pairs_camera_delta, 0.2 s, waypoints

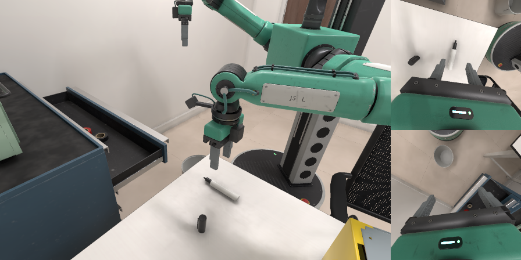R -44 -358 854, -3 84 54, 8 54 -84, 110. L 67 76 571, -3 85 53, 61 -41 68, 52. Camera 1218, 4 -84 -53

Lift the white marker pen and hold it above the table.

R: position x=+1 y=+0 z=-1 rotation rx=-0.1 ry=+0.0 rz=+0.1 | L: position x=-12 y=+7 z=+0 rotation rx=+0.2 ry=+1.9 rz=+1.7
